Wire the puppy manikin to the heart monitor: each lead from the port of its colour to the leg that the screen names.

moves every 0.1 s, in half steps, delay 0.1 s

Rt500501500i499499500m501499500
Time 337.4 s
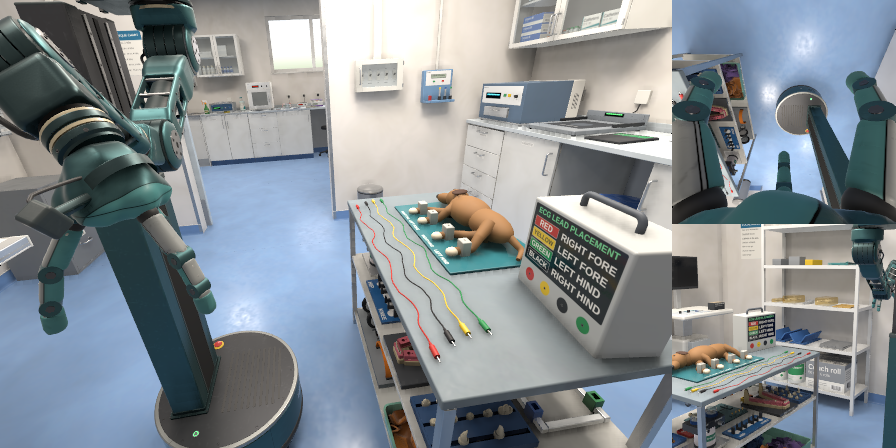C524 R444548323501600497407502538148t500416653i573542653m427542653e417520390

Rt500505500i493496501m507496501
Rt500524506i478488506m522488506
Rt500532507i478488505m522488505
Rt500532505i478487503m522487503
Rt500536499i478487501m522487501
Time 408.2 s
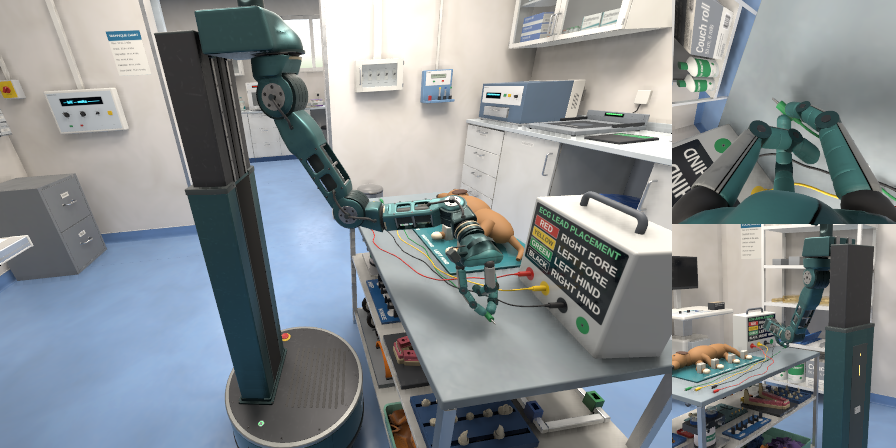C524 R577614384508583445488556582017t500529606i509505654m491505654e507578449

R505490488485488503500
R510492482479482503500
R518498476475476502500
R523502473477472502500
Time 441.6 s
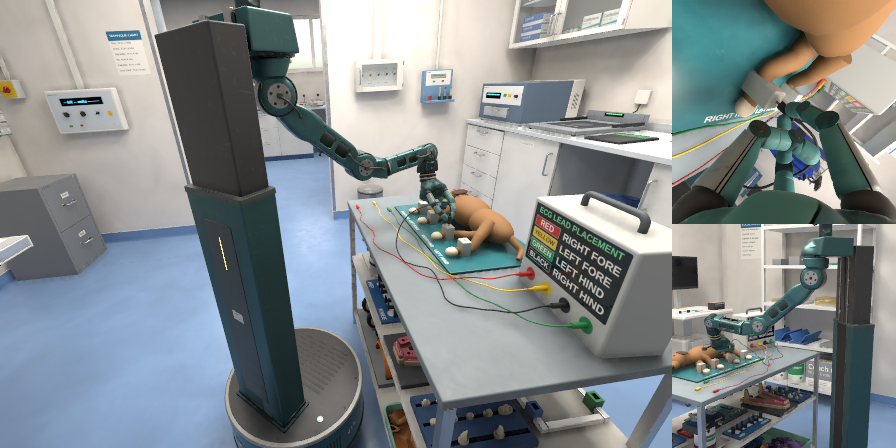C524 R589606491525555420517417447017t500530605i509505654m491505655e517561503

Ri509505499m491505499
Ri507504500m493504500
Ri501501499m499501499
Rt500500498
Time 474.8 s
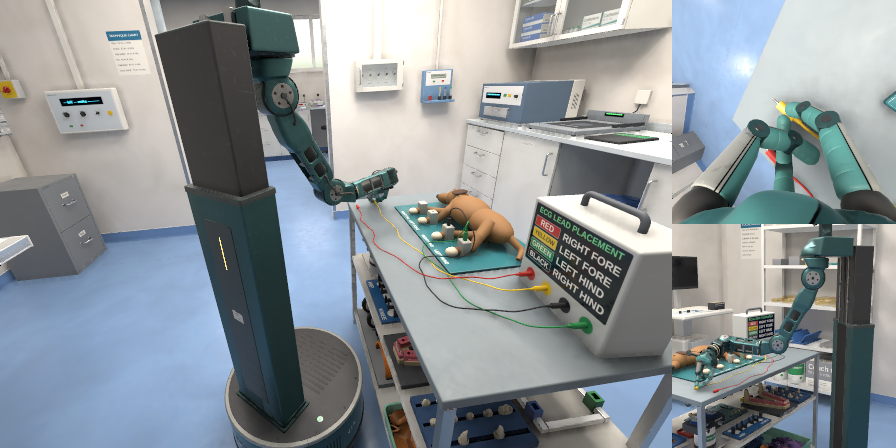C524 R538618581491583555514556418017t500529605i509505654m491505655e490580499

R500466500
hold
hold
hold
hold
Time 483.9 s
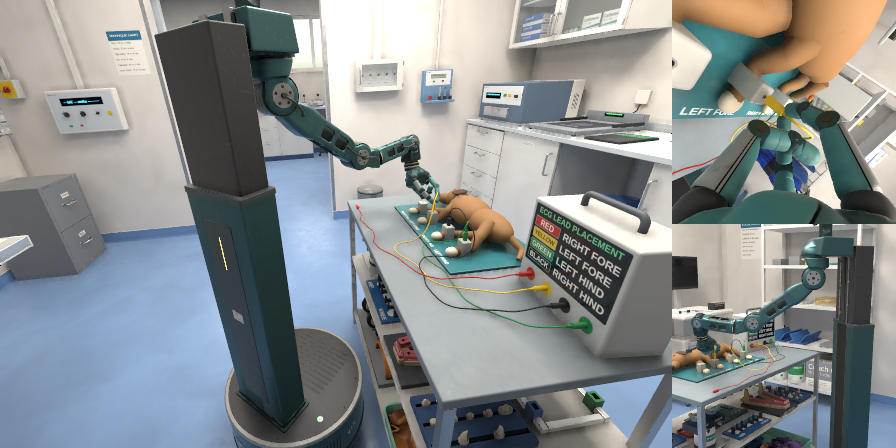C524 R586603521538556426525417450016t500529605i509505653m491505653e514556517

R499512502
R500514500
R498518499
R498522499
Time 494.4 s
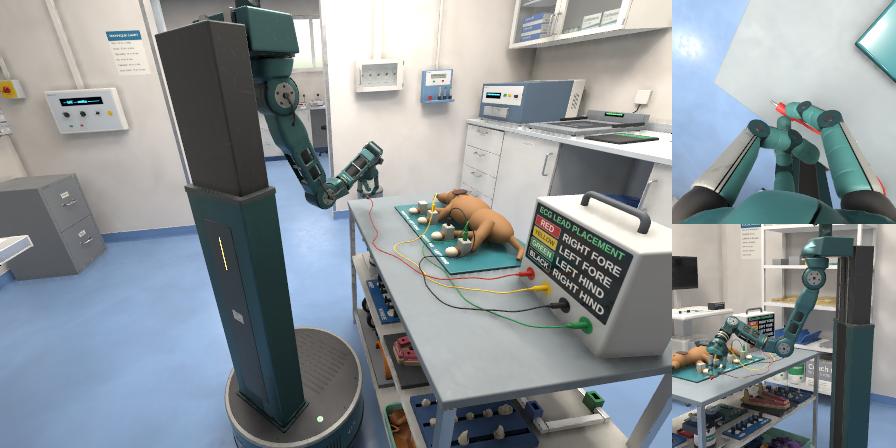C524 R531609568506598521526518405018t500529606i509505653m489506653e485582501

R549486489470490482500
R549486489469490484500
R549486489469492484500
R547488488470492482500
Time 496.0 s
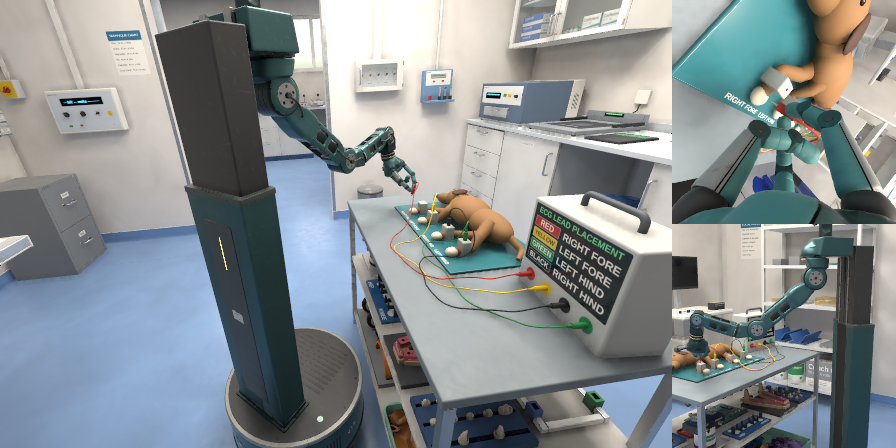C524 R574600552557563447532424444018t500529606i509505653m489506653e502560525

R534508479470492482500
R528512479472492484500
R517514486479494487500
R507512495490496494500
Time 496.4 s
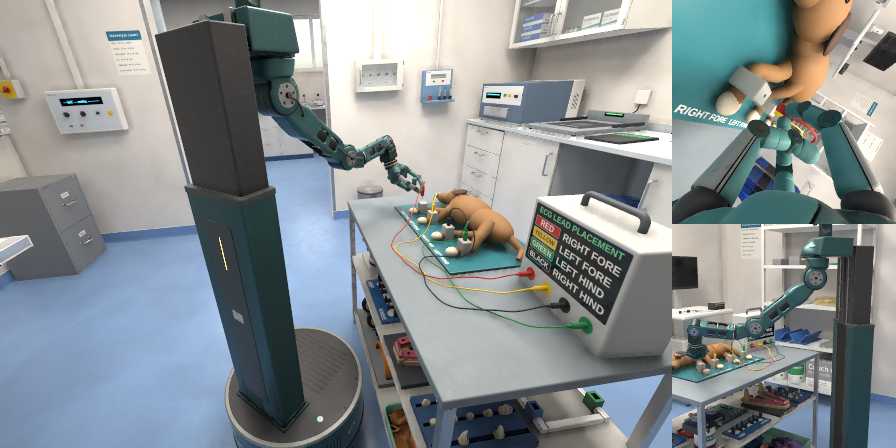C524 R580602547566544439524411462018t500529606i509505653m489506653e502558527

R501506498497498497500
hold
hold
hold
hold
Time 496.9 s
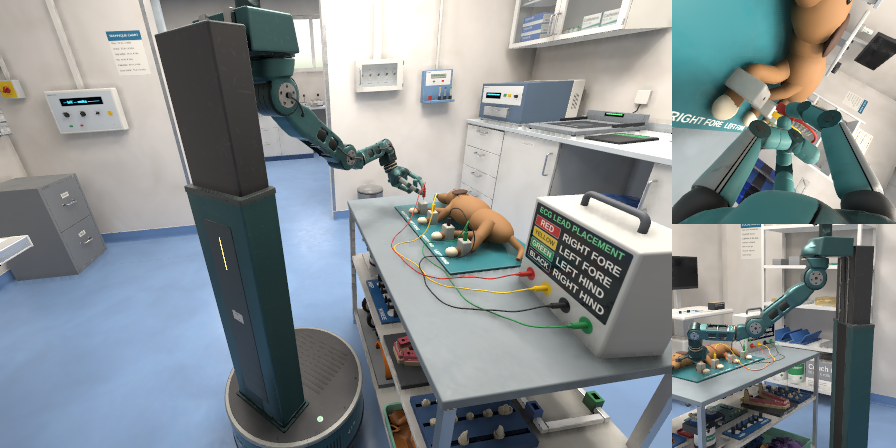C524 R581603547567542439524410464018t500529606i509505653m489506653e502559527

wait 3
R498504499499498504500
R498510496498498506500
R498508496
R500504497499500502500
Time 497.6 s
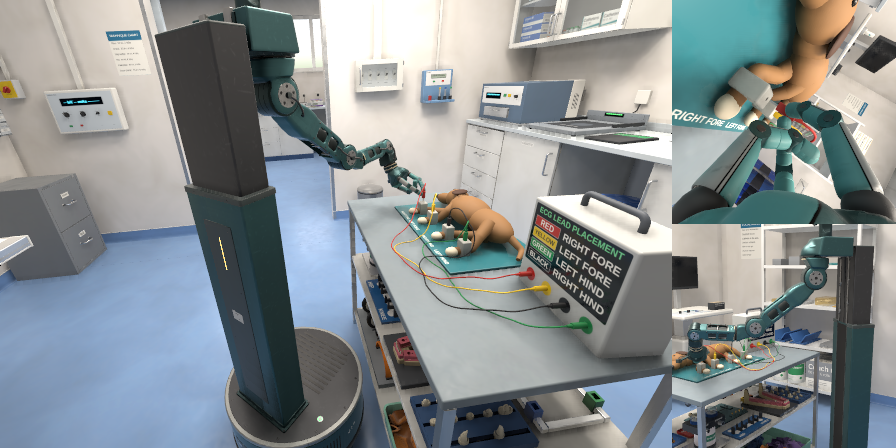C524 R580604547566543439526410465018t500529606i509505653m489506653e502558527

R500504500
R500504500
R500506500
hold
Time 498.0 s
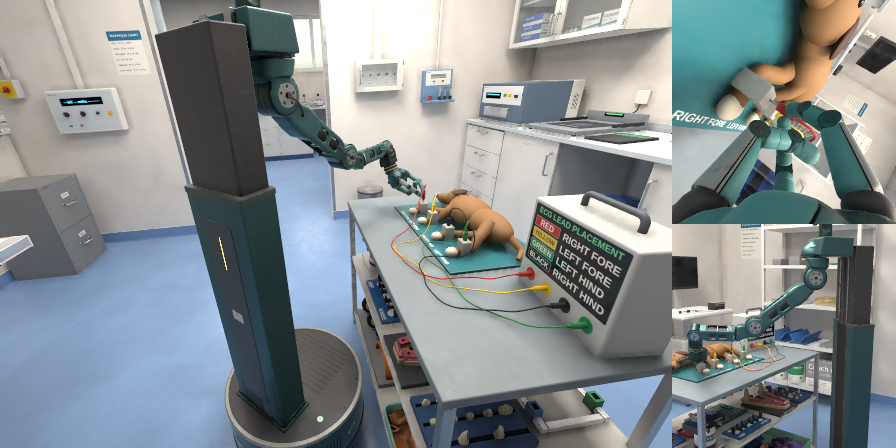C524 R580605547566543439527410465018t500529606i509505653m489506653e503558527

R500502500
Rt500500501i497498499m505497499
Ri495497499m508496499
Ri493496498m510494498
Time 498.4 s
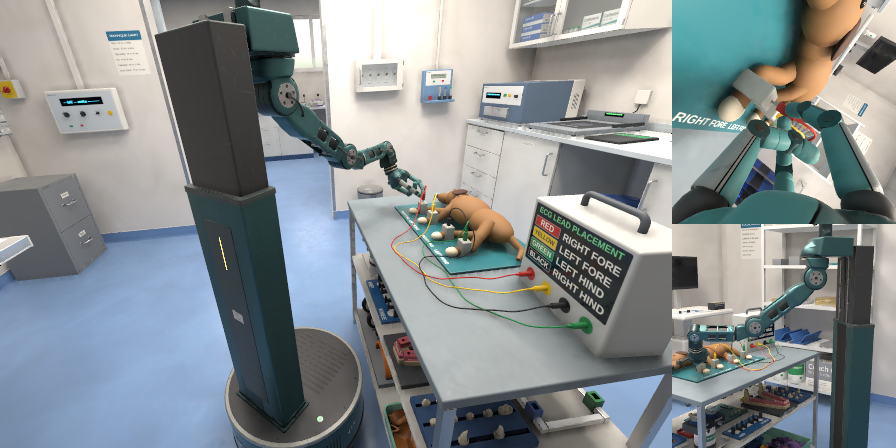C524 R580606547566543439527410465018t500529606i510506653m490506654e503558527

Rt500500499i491495496m513493496
Rt500500498i489493494m514492493
Ri488493491m513492491
hold
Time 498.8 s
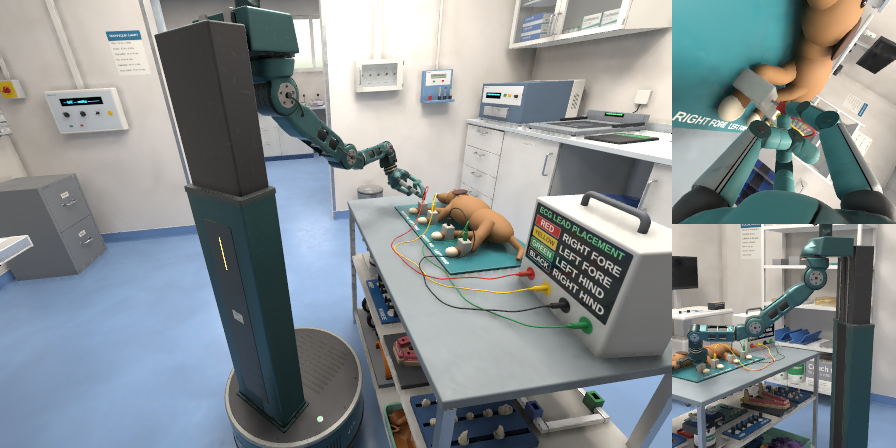C524 R580606547566543439527410465017t500529605i510506655m491505656e503558527

hold
R500504500
R500506500
R500508500
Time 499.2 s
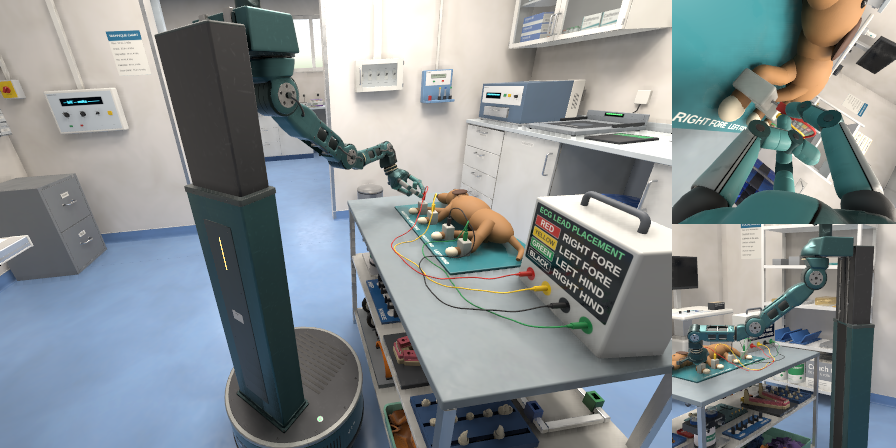C524 R580606547566543439527410465018t500529605i510506653m491505655e503558527

R500508500
R502510501
hold
hold
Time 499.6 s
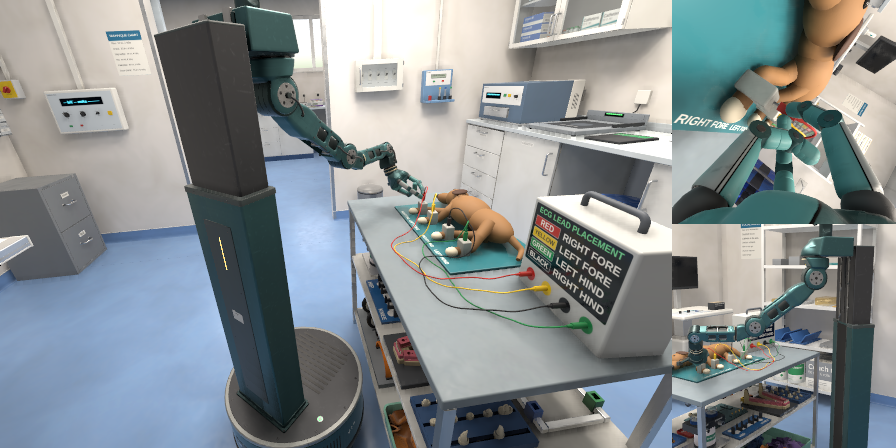C524 R580607547566543439526410466018t500529605i510506653m491505655e503558528

R500506500
hold
hold
Rt500500501i507504500m493504500
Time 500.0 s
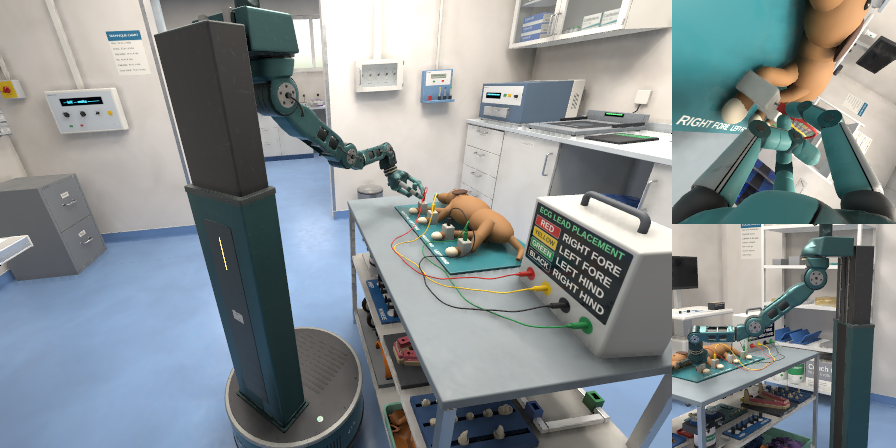C524 R580607547566543439526410465018t500529605i510506653m491505655e503558528

Rt500500502i509505500m491505500
Ri509505499m491505500
Ri506503500m493504500
Ri501501500m499501499
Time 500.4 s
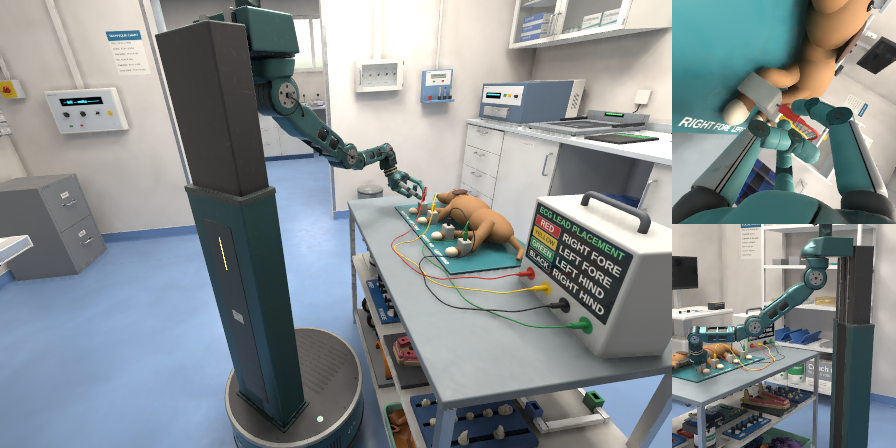C524 R580608547566543439527410465030t500529607i518510652m482510654e503558528

Rt500500498i499499500
hold
hold
hold
R508480494504496514500
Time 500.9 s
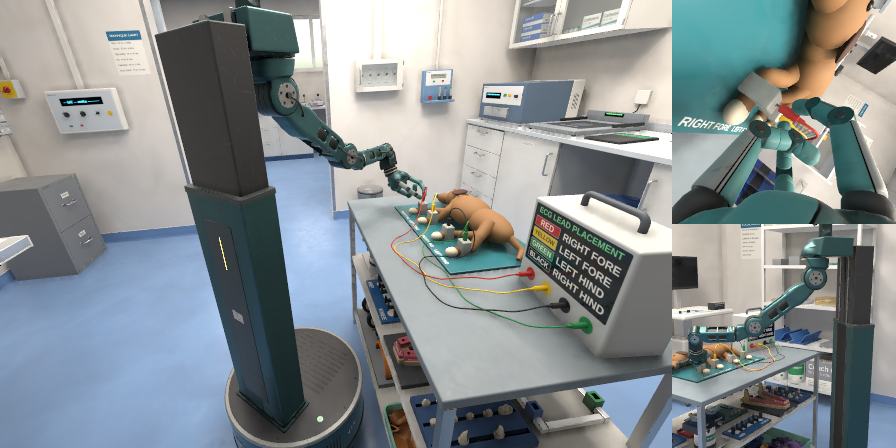C524 R580608547566543439527410465030t500529605i517510652m482510653e503558528

R513462488505492525500t500500501
R511470491506494518500t500500502
hold
R500500500
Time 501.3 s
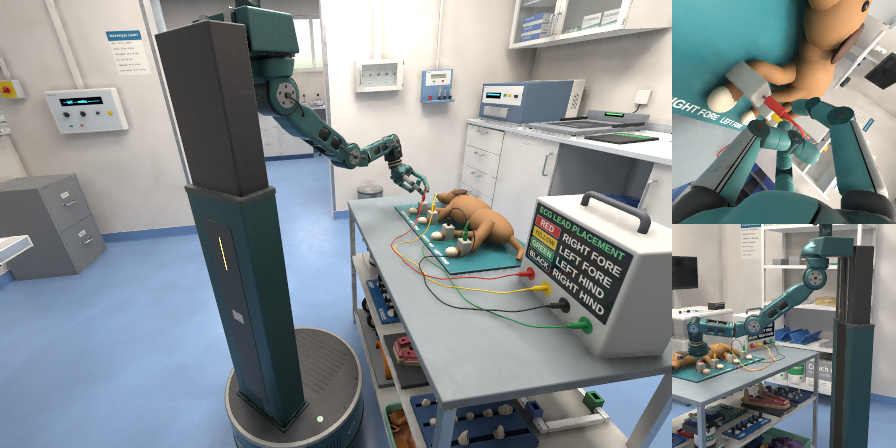C524 R582603545563553443539415464030t500529606i517510652m482510653e506557525

hold
Ri491495500m509495499
Ri490494499m511493498
Ri490494499m510494498
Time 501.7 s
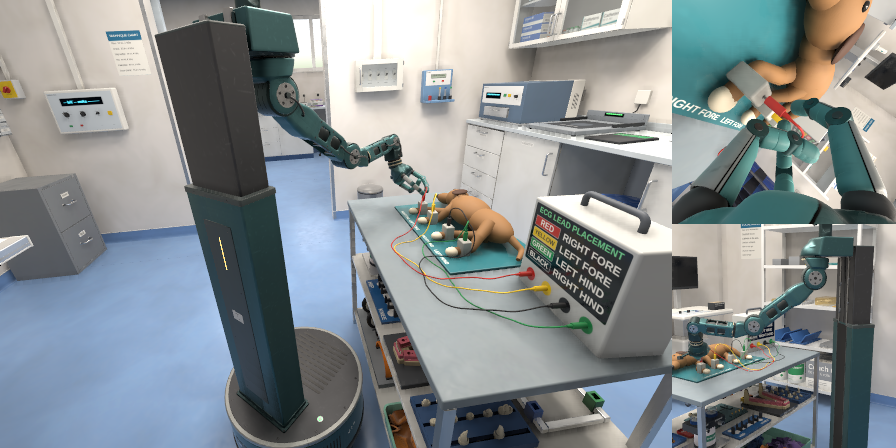C524 R582603545563553443539415464021t500529607i511507653m488507653e506557525

hold
Ri492495497m509495497
Ri488493495m512493495
Ri485492492m515491493
Ri483490489m517490490
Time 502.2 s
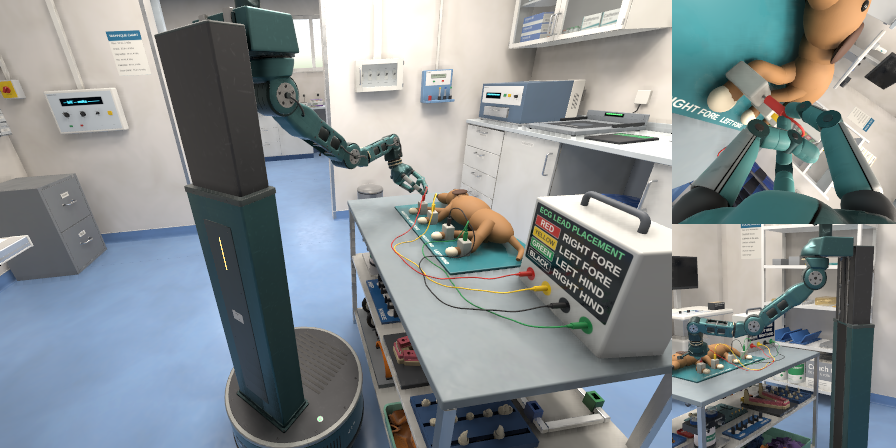C524 R582602545563553443539415464017t500529607i509505654m491505654e506557525

R500502500499500502500t500500498i482489488m518489488
hold
hold
hold
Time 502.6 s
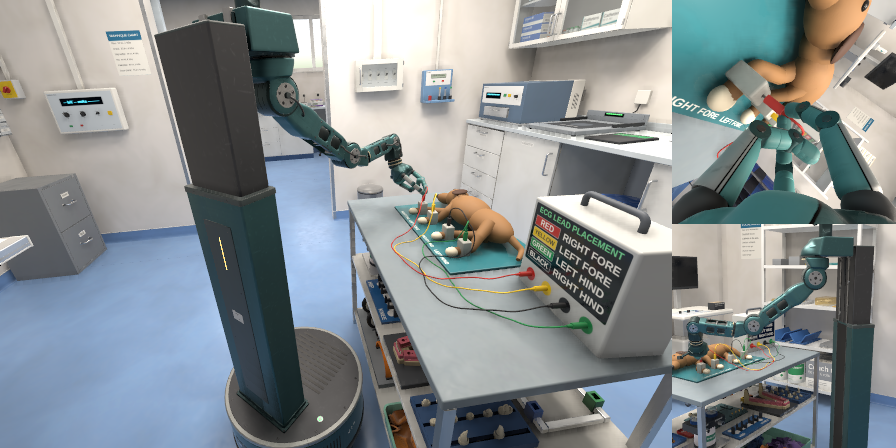C524 R582602545562553443539415464016t500529605i509505653m492505654e506557526

hold
R497504500
R496506502
R496508502
R497512500
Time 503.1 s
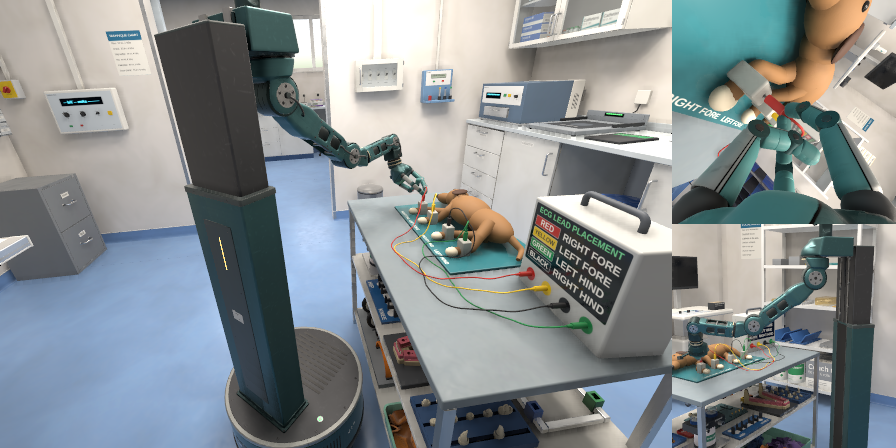C524 R581603546563553443539415464016t500529605i509505653m492505654e506557526

R500516500
R501518498
R501522498
R498524499
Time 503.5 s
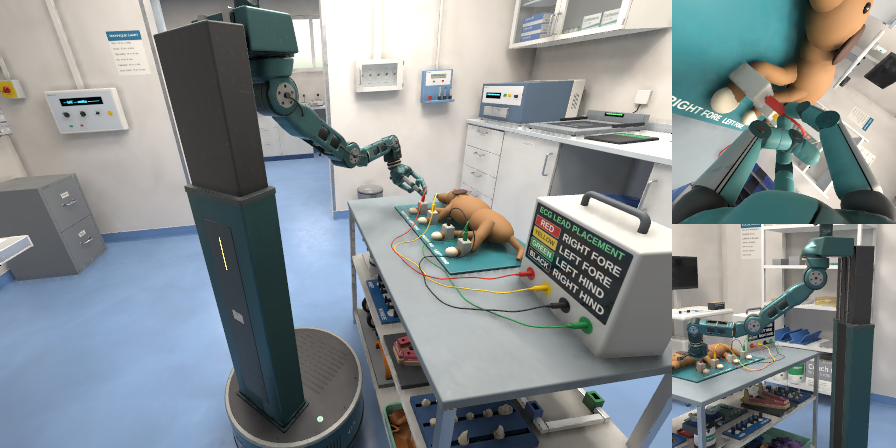C524 R581604546563552443538415464016t500529605i509505653m491505654e506557526

R498522499
R500526497
hold
R500524497t500500502i496498497m505497497
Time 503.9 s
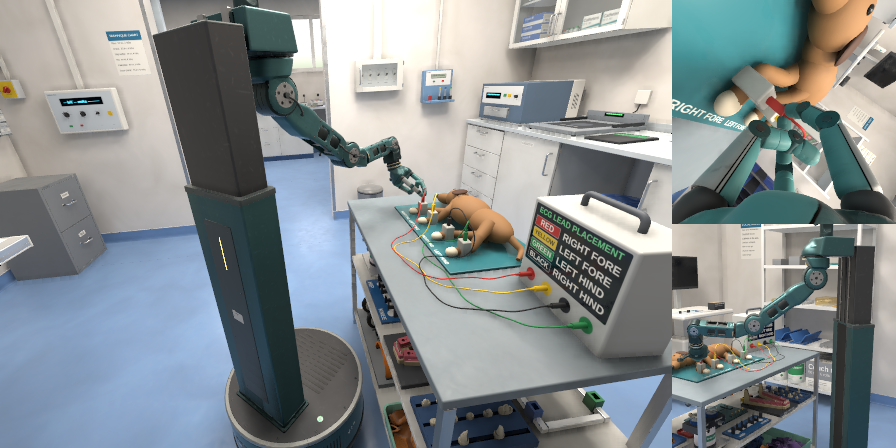C524 R581605546563552443537414464016t500529605i509505653m491505653e506556526

Ri494496495m507496495
Ri491495493m510494492
Ri487493491m514492490
Rt500500498i485491490m517490489
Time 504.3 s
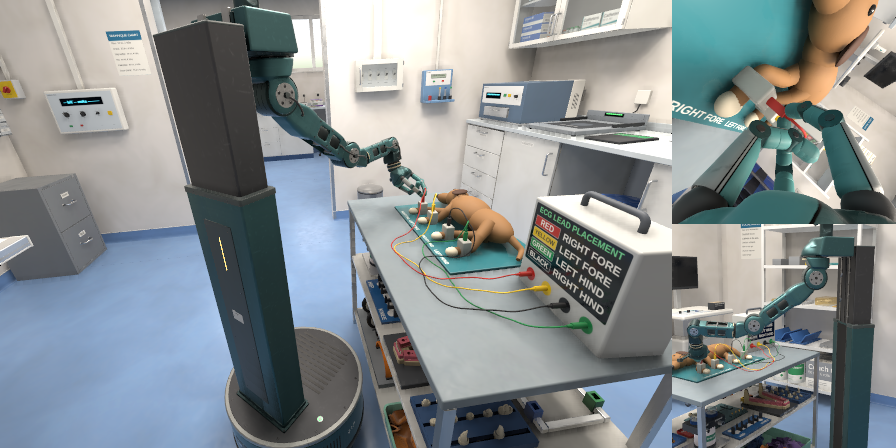C524 R582605545563552442537415464017t500529607i509505651m490506652e506557526

R498518499i485491492m516491492
R498508499
R498500499
R498498499
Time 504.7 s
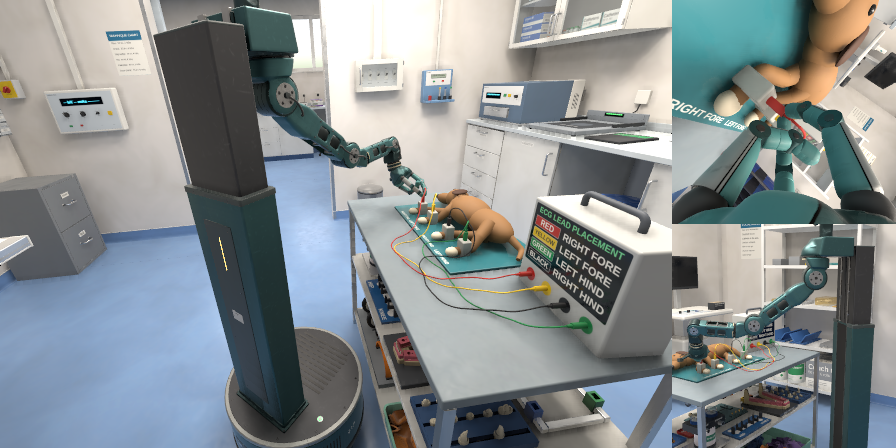C524 R581605546563553443539415464017t500529605i509505652m491505653e506557526

hold
hold
Rt500500502i508504500m494504500
Ri509505499m491505499
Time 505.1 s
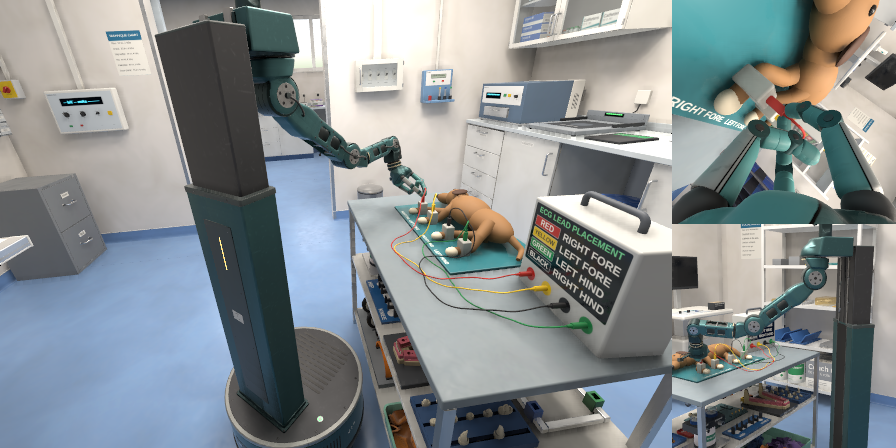C524 R581605546562553443539415464017t500529605i510506653m491505653e506557526

Ri509505499m491505499
Rt500500499i507504500
Rt500500498i501501501m499501501
Ri498499501m502499501
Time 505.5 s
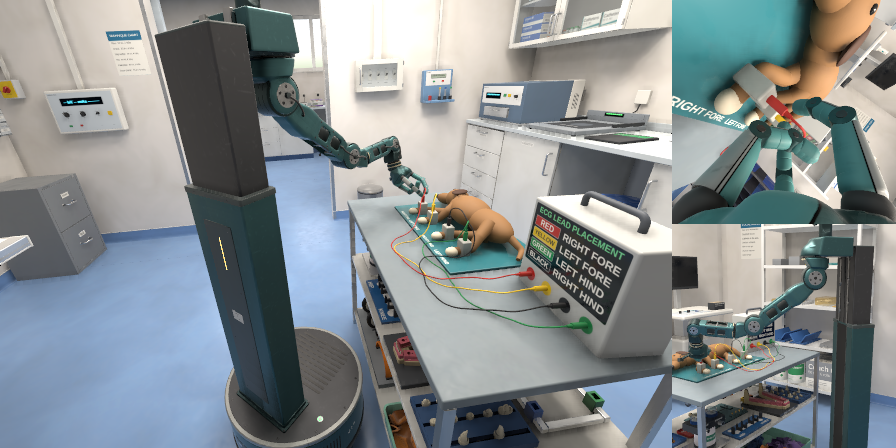C524 R581605545562553443539415464031t500529605i519511652m482510652e506557526

hold
hold
Rt500500501
Rt500500502
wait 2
R492490506500496494500
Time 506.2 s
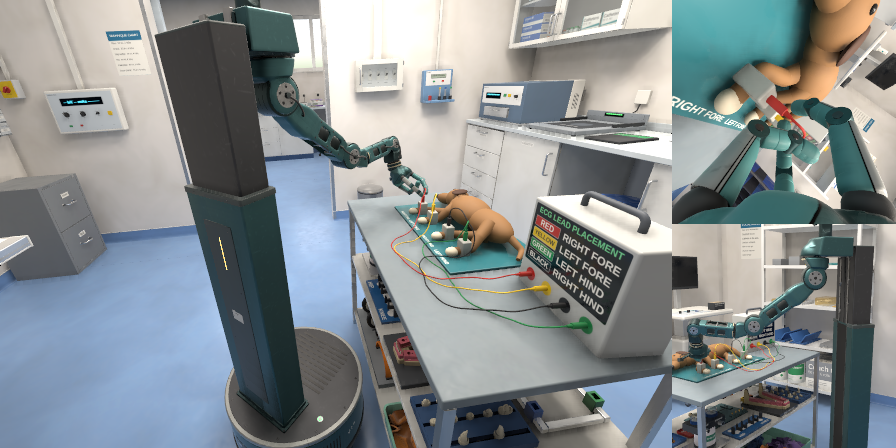C524 R581605545562553443539415464027t500529606i516509653m485509653e506557526

R483476514495492488500
R477452517491488479500
R477426517489484472500
R478412513486484470500
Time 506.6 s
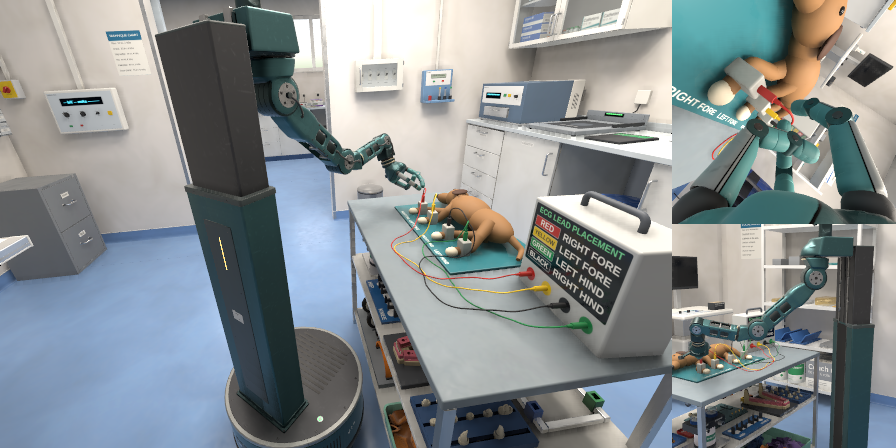C524 R577594549574540447529409472027t500529607i516509653m485509653e498564525

R480408512485484469500
R480408512485482469500
R478406510485480469500
R472408508485480471500
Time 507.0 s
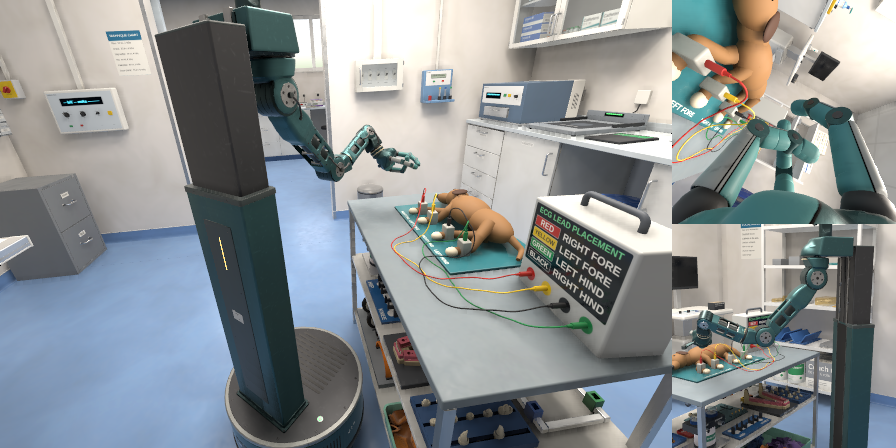C524 R573573552588516455510402484027t500529606i516509653m485509653e489569524

R469414505485482471500
R475434502488486477500
R483458498492488485500
R493480499495494490500
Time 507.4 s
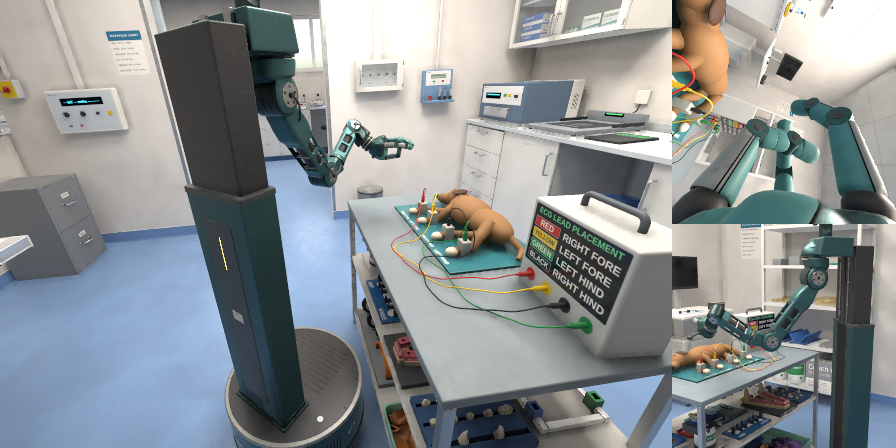C524 R568557552594498466496400493027t500529607i516509653m485509653e484573522

R497494500
hold
hold
Rt500496511i511506500m490506500
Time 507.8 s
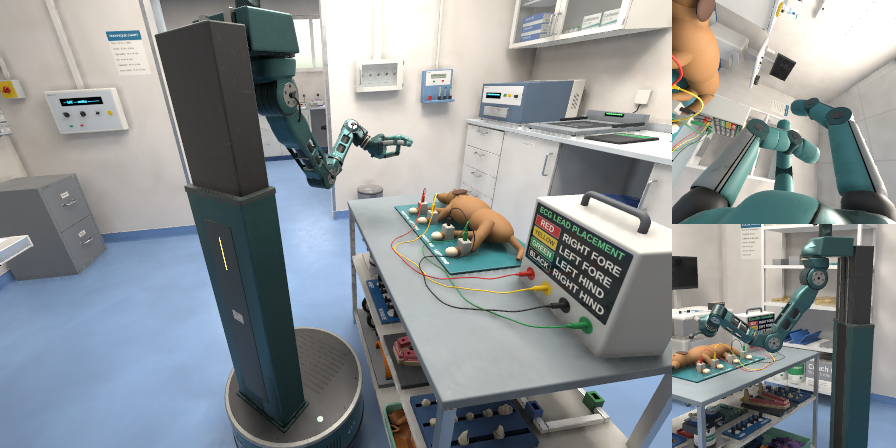C524 R567557553594496466494400494027t500529606i516509653m485509653e483574521

Rt500483530i512507501m488507501
Rt500478531i521512505m479512505
Rt500479521i521512504m479512504
Rt500481512i521512502m479512502
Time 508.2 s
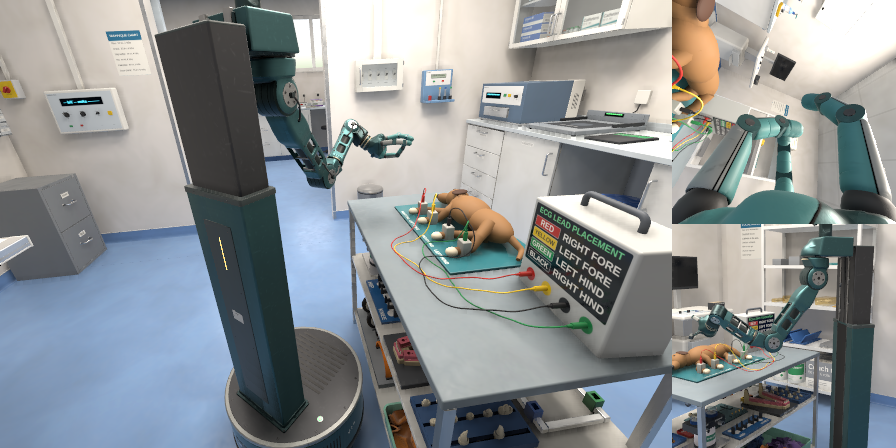C524 R567557552594496466494400494044t500509638i536521657m465520657e483574521

Rt500467518i522512499m478512499
Rt500465517i522512498m478512498
Rt500462513i518511497m481511497
Rt500462505i514508497m485508497
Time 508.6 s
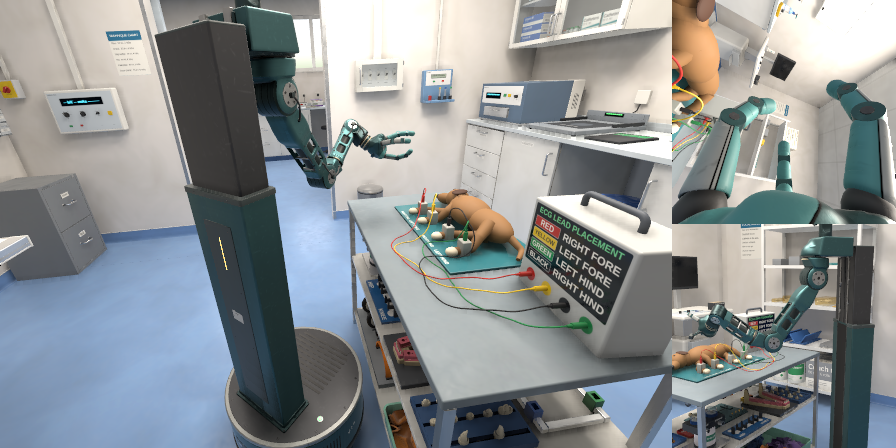C524 R567557552594496466494400494097t500469659i561535655m440535655e483574521

Rt500464500i511506497m489506497
Rt500468495i508505498m492505498
Rt500469492
Rt500478493
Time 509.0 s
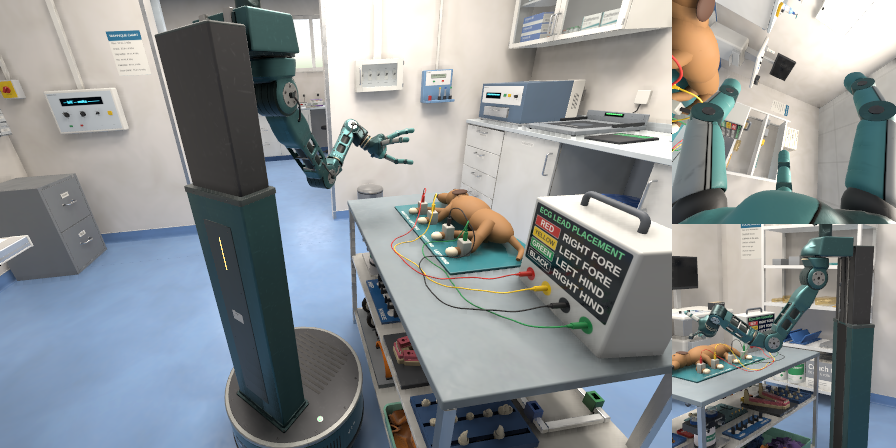C524 R567557552594496466494400494145t500425656i573542653m428542653e483574521

Rt500489496
Rt500498499
Rt500502500
hold
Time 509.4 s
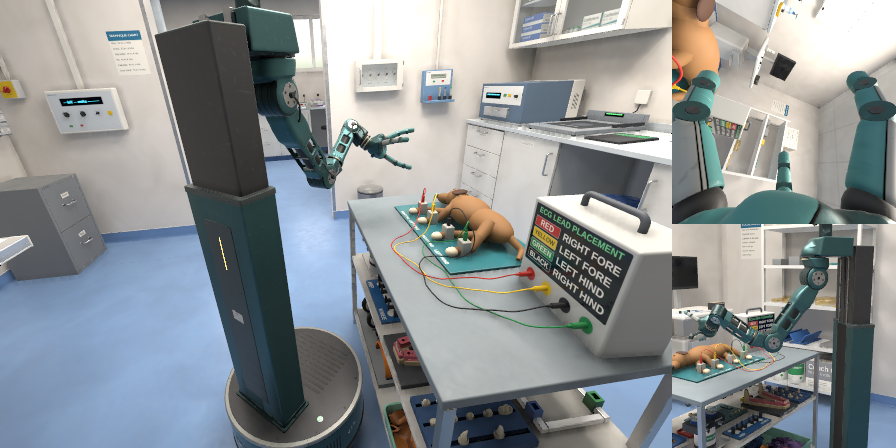C524 R567557552594496466494400494148t500415653i573542652m427542652e483574521

hold
hold
hold
hold
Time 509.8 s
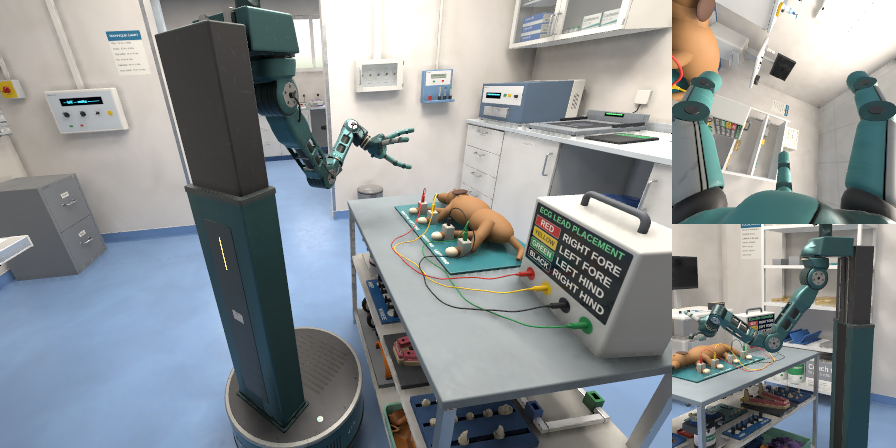C524 R567557552594496466494400494148t500416653i573542652m427542652e483574521

hold
hold
hold
hold
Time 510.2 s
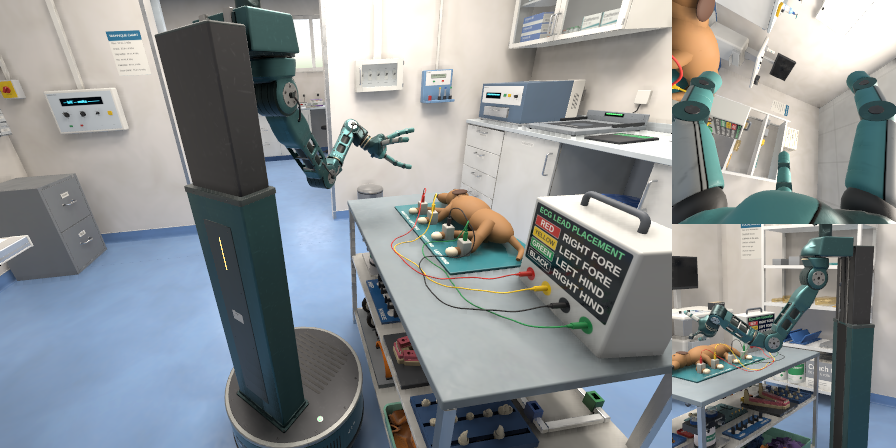C524 R567557552594496466494400494148t500416653i573542652m427542652e483574521

done
